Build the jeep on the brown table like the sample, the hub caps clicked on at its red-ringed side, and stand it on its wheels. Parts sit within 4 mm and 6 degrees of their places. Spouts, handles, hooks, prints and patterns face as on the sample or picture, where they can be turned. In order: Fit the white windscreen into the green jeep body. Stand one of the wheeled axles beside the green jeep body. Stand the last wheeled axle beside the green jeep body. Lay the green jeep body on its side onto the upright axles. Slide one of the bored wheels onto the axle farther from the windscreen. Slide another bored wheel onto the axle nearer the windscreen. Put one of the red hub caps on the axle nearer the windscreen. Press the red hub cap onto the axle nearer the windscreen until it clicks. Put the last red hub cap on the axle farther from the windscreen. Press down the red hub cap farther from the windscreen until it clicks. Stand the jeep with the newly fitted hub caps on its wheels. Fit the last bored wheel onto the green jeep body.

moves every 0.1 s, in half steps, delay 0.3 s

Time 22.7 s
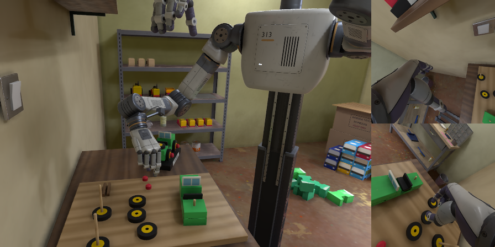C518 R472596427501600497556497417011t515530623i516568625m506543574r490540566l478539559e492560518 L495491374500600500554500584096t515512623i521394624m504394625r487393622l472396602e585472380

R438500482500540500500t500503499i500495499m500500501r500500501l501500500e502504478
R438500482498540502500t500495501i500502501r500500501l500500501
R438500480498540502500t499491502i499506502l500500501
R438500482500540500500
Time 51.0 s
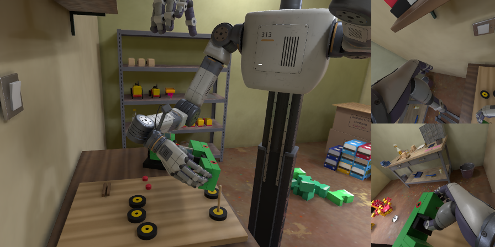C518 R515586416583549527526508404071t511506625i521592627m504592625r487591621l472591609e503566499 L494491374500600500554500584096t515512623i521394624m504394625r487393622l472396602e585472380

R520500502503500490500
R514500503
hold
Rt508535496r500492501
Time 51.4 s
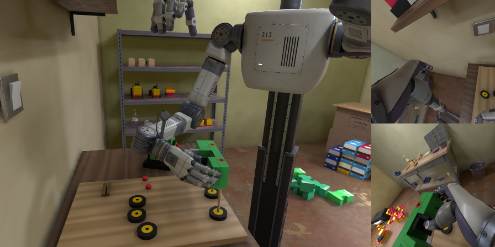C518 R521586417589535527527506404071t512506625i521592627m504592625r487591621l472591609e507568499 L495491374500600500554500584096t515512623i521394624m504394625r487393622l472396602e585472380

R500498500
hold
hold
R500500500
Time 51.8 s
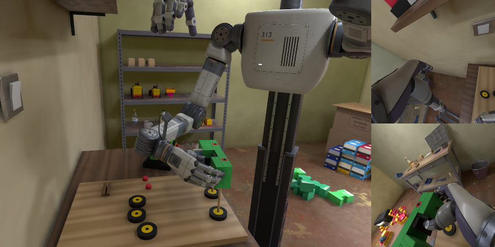C518 R523586417590534528527506404071t513506625i521593627m504592625r487591622l472591609e508568499 L494491374500600500554500584096t515512623i521394624m504394625r487393622l472396602e585472380

R498504502500500500500
R496508502498502500500
R494510503
R494510503500502500500
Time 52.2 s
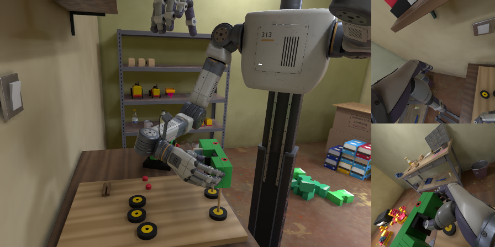C518 R523586417590534528527506404071t514506625i521593627m504591625r487591622l472591609e508568499 L494491374500600500554500584096t515512623i521394624m504394625r487393622l472396602e585472380

R496510502500502500500
R496510502498502500500
R498508502
R498508500
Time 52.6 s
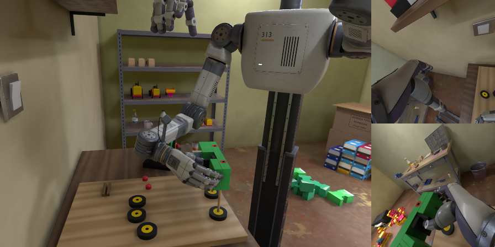C518 R522588417590534526526504404071t514506625i521593627m504591625r487591622l472591609e508568500 L494491374500600500554500584096t515512623i521394624m504394625r487393622l472396602e585472380

R500508500
R500510500
R500510500
R500510500
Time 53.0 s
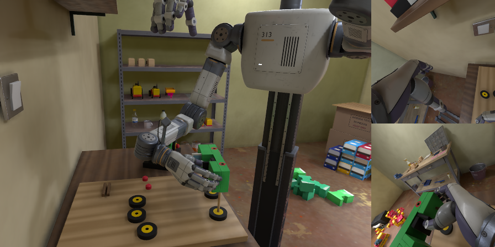C518 R521591418590535525525502403071t514506625i521593627m504591625r487591622l472591609e508568500 L494491374500600500554500584096t515512623i521394624m504394625r487393622l472396602e585472380

R500508500
hold
hold
hold
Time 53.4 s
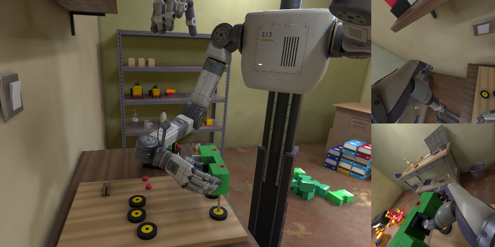C518 R521593418590535525525503403071t516506625i520593627m504591625r487590622l472591609e508568500 L494491374500600500554500584096t515512623i521394624m504394625r487393622l472396602e585472380

R500506500
R500516500
R500532500t501535495i500484501
R502546502
R502558502t496535496r500496500
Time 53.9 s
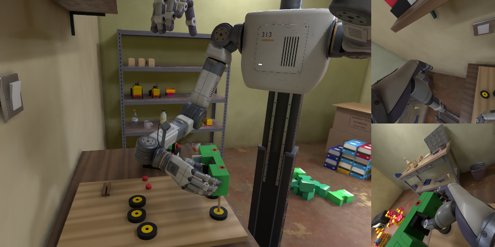C518 R521594418590535525525503403071t519506625i520593627m504591625r487589622l472591609e508568499 L495491374500600500554500584096t515512623i521394624m504394625r487393622l472396602e585472380

R504572504t491535495m500483498r500501500
R502570502t490534495r500505499
R500562502
R498542498i500487501m500479497r501495500
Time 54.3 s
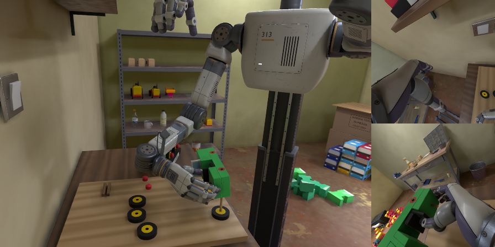C518 R521602417591534525525502403069t523507625i522592628m505590625r487585622l472591609e508568497 L495491375500600500554500584096t515512623i521394624m504394625r487393622l472396602e585472380

R502530502t511534496r500492500
R502518502t510534496i499487501m500478497r500496500
R500512502t509535496r500499500
R498506498r500503500
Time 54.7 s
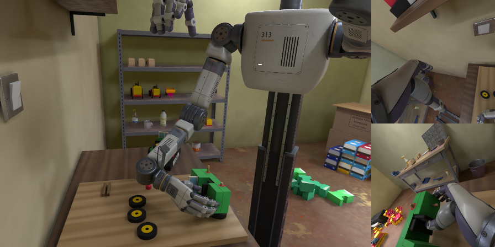C518 R521614417591534525525503403070t509507625i521590628m505592626r487589622l472591609e509567493 L494491374500600500554500584096t515512623i521394624m504394625r487393622l472396602e585472380

hold
R500500500t507534496m499480498r501500500
Rr500494500
hold
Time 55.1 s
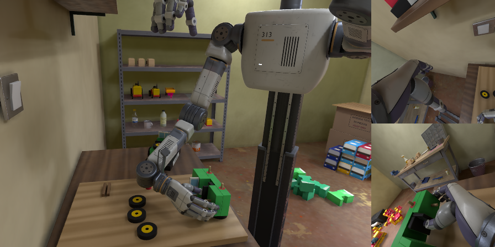C518 R521616418590535525525503403070t512507625i521591628m505592626r487590622l472591609e508567491 L494491374500600500554500584096t515512623i521394624m504394625r487393622l472396602e585472380

R500498500m500479497r500501500
Rt507535495r500503500
hold
R500500500502500498500t507534495i500487501r500498500
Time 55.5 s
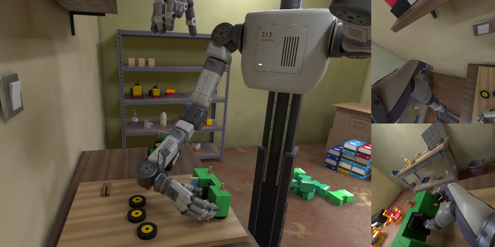C518 R521616418590535525525503403070t513507625i520591628m503592626r487588622l472591609e509567492 L495491374500600500554500584096t515512623i521394624m504394625r487393622l472396602e585472380

R498504498504500498500r500494500
R498508496506500495500
R496512496509500491500i500486501r500503500
R496512496509500491500
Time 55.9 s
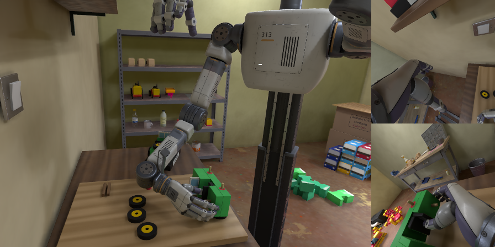C518 R521616418591534525525503403070t513507625i520591628m503592626r488588622l472591609e508567491 L494491374500600500554500584096t515512623i521394624m504394625r487393622l472396602e585472380

R496510496507500493500
R498504498506500495500i500487501r500495500
hold
hold
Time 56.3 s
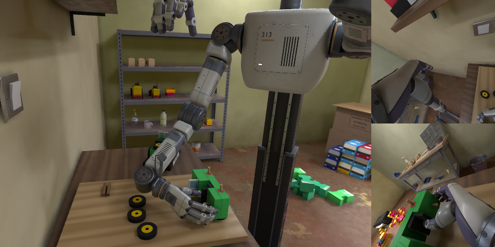C518 R520618417592528526526506404070t513507625i520591628m503592626r488590622l472591609e507565485 L494491374500600500554500584096t515512623i521394624m504394625r487393622l472396602e585472380

Rt507533496m501483498r500502500
R500502500t503516500i500494501m500490500r500501500l500501500
R500504500t500499500i500501500m499500500
R500502500t500497500i500502500m500502500r500502500l500502499
Rt500496500i500503499m500504500r500504500l500504499
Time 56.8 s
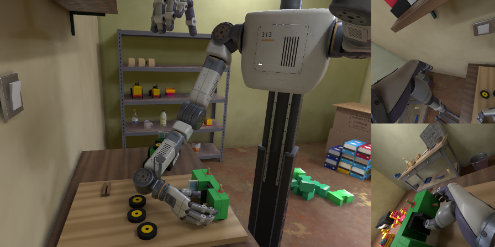C518 R520618417593526526526506404070t513507625i520591628m504592626r487588622l472591609e506564484 L494491374500600500554500584096t515512623i521394624m504394625r487393622l472396602e585472380

R500498502t501491500i500506499m501508500r500511500l500509496
R500498502t502490500i501508498r500511500
R498496500i501512497
R496490498500500502500i501508497m500501499
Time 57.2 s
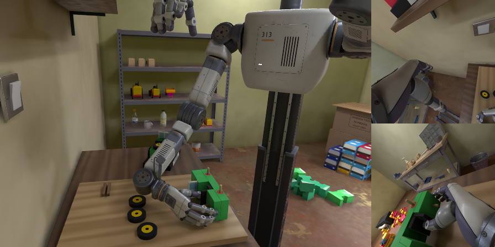C518 R520619417593526527526507404076t513503625i520594628m503594626r487591622l472593608e506564484 L495491374500600500554500584096t515512623i521394624m504394625r487393622l472396602e585472380

R494480499499502508500i500501499
R492470499499504514500t501504499i500496500m500496499r500495500l500496502
R486456495498508524500t501504500i500491500m500495500r500490500
R479448494499510532500t500504500m500495500r500496500l500496502
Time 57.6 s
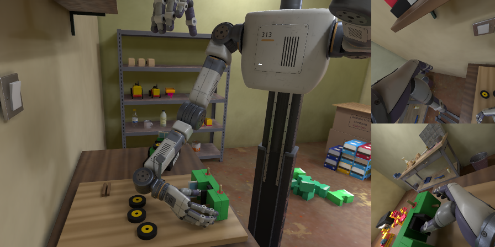C518 R520617417592527527526507404093t514494625i521602625m504601626r487601622l472599605e507565487 L495491374500600500554500584096t515512623i521394624m504394625r487393622l472396602e585472380

R473448490497512536500t500505500i500496498m500494500r500496500l500497501
R467454487497512538500i500501499m500495500
R460466484497512536500t500504500i500501500m500499500
R454480482497512536500t500512500i500494500m500496500
